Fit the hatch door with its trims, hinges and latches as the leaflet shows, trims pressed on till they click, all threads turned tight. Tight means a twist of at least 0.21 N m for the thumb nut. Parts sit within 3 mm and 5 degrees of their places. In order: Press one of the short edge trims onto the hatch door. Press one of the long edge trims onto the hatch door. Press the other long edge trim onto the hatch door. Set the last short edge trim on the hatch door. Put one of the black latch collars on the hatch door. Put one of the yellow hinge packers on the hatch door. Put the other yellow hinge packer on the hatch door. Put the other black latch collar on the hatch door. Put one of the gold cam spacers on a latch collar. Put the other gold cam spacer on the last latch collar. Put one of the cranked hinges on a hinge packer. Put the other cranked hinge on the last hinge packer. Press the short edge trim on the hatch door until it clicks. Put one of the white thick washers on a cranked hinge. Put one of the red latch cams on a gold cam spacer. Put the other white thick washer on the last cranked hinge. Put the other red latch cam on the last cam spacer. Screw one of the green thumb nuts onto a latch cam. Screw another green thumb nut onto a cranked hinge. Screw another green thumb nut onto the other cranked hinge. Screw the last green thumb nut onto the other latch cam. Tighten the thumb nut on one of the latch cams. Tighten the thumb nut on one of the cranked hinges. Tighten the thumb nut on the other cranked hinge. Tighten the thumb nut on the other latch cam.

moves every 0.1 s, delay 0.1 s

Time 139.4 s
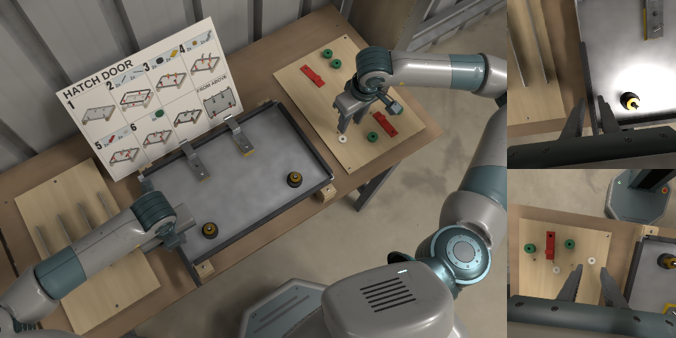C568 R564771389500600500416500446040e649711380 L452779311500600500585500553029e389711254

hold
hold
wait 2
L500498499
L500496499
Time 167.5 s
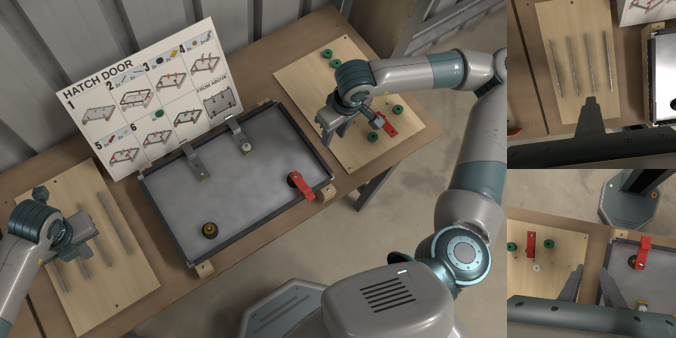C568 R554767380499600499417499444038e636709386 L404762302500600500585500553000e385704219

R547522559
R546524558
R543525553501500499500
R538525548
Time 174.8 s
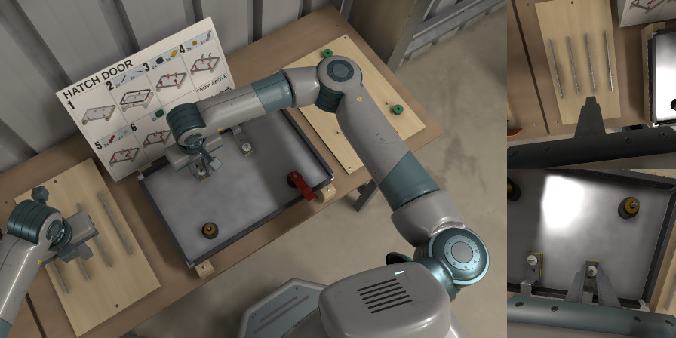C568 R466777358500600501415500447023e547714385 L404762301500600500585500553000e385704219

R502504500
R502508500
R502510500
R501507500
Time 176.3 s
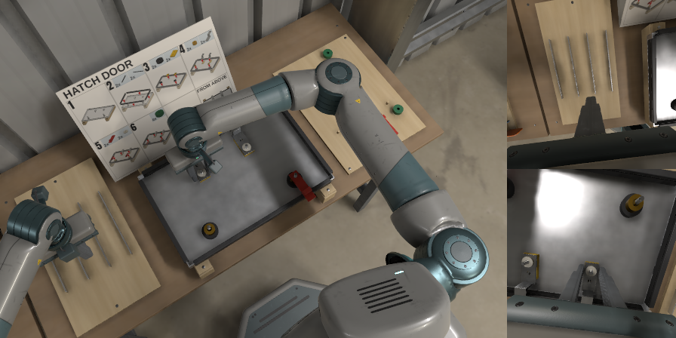C568 R466780358500600501415500447035e547716385 L404762301500600500585500553000e385704219

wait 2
R505485501
R511471503
R529463509
R549465514
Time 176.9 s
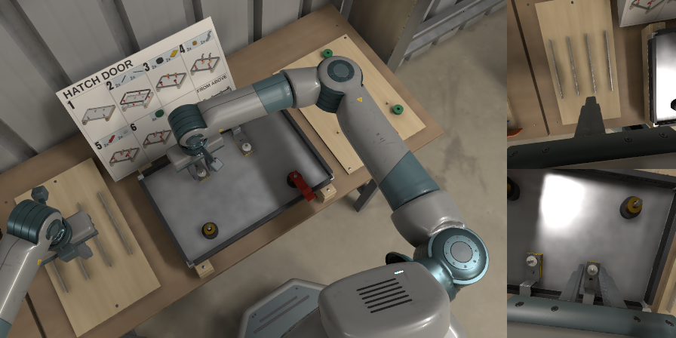C568 R467776359500600501415501447035e548714385 L404762301500600500585500553000e385704219

R565474520e560484521
R573483522499499500503
R575491523
R576495523
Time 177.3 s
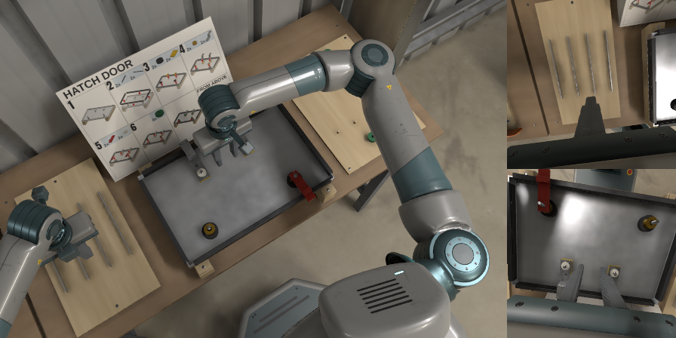C568 R489766366499600501416500446038e573708393 L404762301500600500585500553000e385705219

R576499523
R577502522
R577504523
R577505523
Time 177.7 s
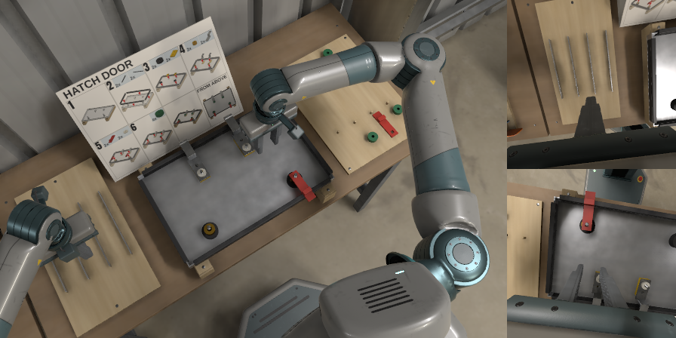C568 R515766374499600500416499446038e601709395 L404762301500600500585500553000e385705219

R576506523500499499500e579503487
R576508523500499499503
R576509523
R575511522
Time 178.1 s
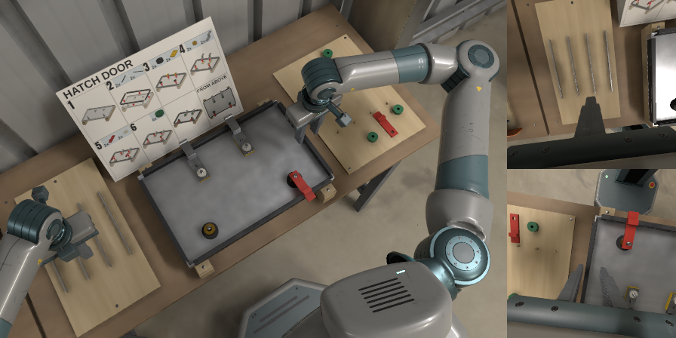C568 R542768382499600500416500445041e630711389 L404762301500600500585500553000e385704219

R574511522
R574513522
R574514523
R573516522
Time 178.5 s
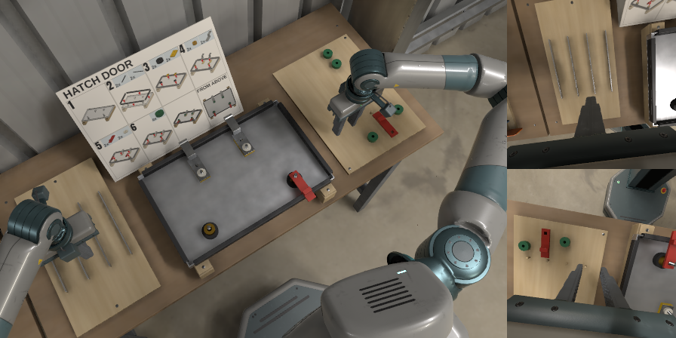C568 R567773390499600500416500445041e654713376 L404762301500600500585500553000e385704219

R568517521500499499500
R561518518
R549519515
R536518510
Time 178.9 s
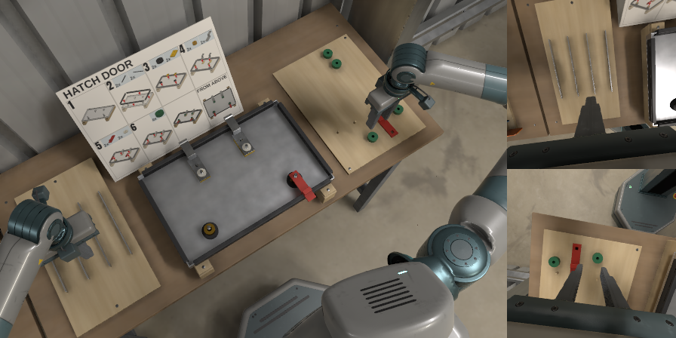C568 R588778397500600500417500444041e667713365 L404762301500600500585500553000e385704219

R521513506
hold
hold
hold
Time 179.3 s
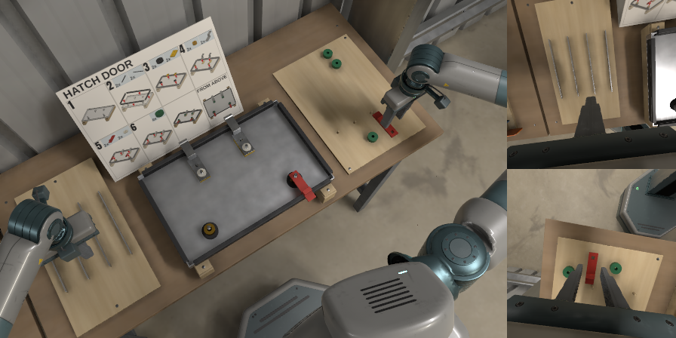C568 R598783400500600500417500444041e673713360 L404762302500600500585500553000e385704219

hold
hold
hold
R499499499
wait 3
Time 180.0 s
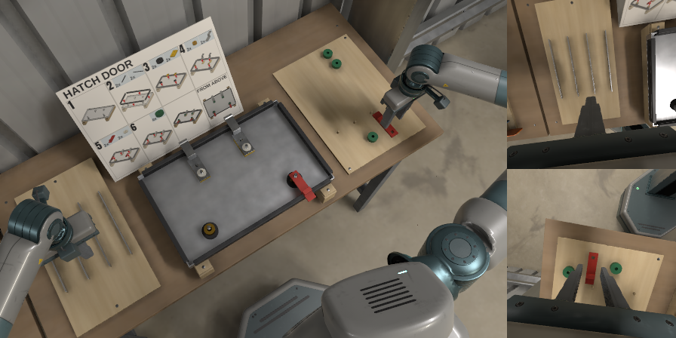C568 R597783400500600500417500444041e673713360 L404762302500600500585500553000e385704219

R500507498500500501500
R500515497500499501500
R501520497
R501519499
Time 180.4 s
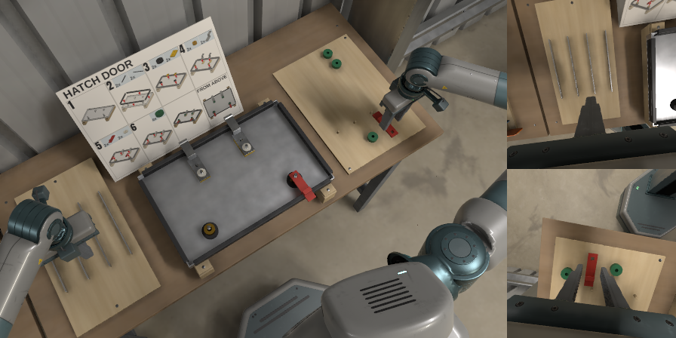C568 R597787399500600500417500444041e673714360 L404762302500600500585500553000e385704219

R501516499
R500511499
R500506499
hold
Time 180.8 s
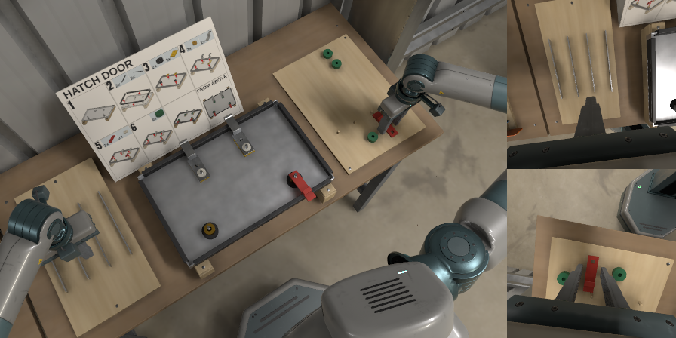C568 R598792399500600500417500444041e673715360 L404762302500600500585500553000e385704219

hold
R500499499500500500460
hold
hold
